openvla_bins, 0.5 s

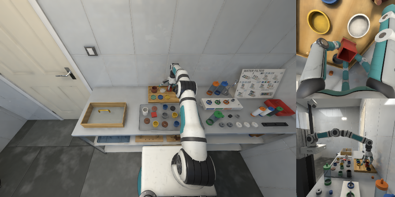R 239 -119 1078, 0 64 77, 44 -69 57, 53, tips 0 -34 147, 109 -36 132, 21 28 147, -20 28 147, -108 -35 133. Base. Camera 820, 0 -64 -77

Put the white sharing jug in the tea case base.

110 128 97 128 125 124 101 128 124 128 129 128 127 130 131 128 126 131 128 127 128 128 128 128 128
